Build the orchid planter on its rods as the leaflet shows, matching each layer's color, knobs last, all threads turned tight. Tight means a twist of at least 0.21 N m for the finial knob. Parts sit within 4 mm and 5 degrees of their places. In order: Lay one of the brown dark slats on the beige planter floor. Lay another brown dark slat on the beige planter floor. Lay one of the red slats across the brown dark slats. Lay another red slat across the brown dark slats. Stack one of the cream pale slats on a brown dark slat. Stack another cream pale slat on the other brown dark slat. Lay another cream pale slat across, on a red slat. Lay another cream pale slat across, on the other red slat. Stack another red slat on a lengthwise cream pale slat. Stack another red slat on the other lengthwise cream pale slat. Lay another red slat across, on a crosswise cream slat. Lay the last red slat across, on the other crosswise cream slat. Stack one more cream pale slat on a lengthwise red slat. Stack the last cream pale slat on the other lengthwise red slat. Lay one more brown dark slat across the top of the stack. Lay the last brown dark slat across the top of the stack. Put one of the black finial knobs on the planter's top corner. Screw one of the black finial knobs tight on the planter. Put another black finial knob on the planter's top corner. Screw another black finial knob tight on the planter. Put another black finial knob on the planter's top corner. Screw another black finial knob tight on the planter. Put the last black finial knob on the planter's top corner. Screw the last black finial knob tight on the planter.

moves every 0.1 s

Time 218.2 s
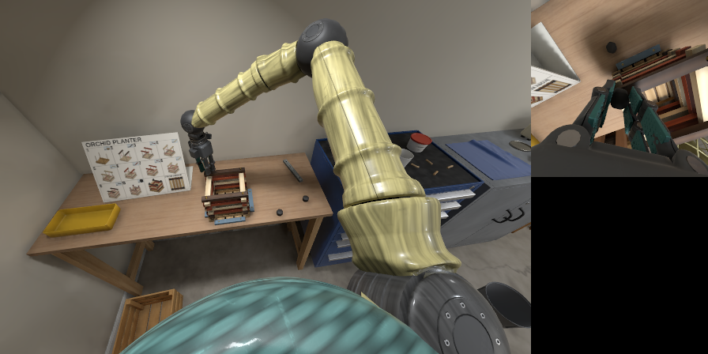C546 R437646411500600500578500438026e534526380 E473546

R501501500500555500500
R501501501500555499500
R501501501500555499500e480481488
R501501501501557499500
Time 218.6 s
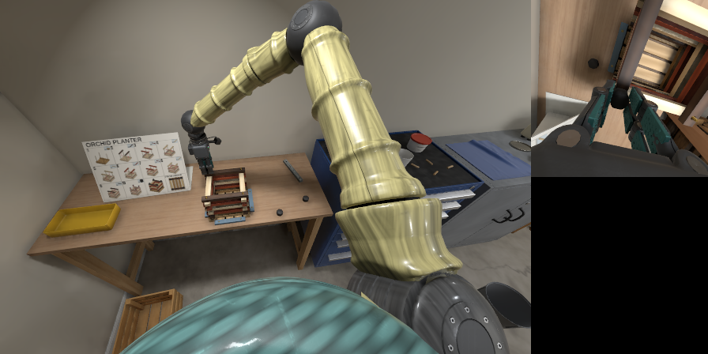C546 R437646410500600500507500400026e527518376 E473546

R501501501501557499500
R501501501501557500500e475481483
R501501501501557499500
R501501501500557499500e471482481
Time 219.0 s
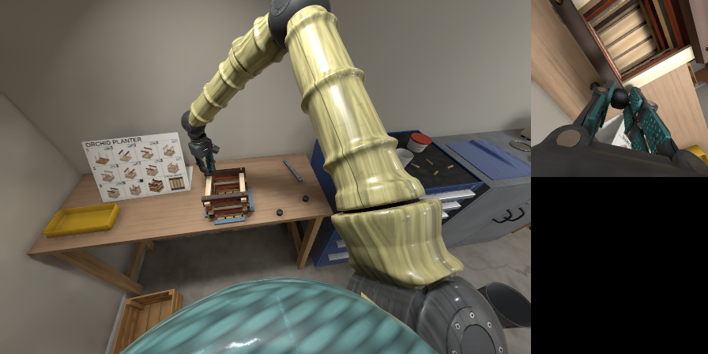C546 R436646410500600500429500429026e517509369 E473546

R501501501500557499500
R501501501501556499500
R501501501501557499500e468486477
R502501501501555499500
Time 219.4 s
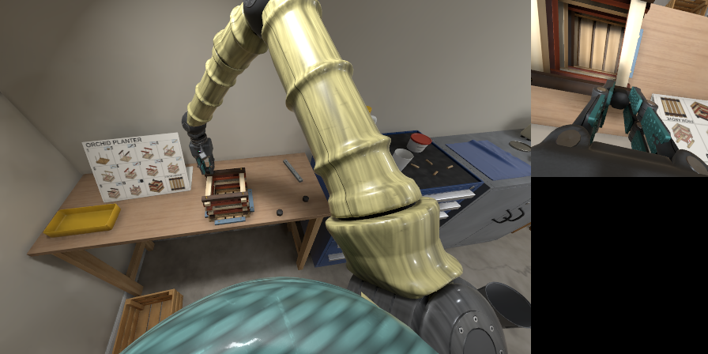C546 R436647410499600499400499496026e505503361 E473546

R501501501501554499500e468490477
R501501501500552500500e475494482
R501501501500552500500e486497490
R501501501501551499500
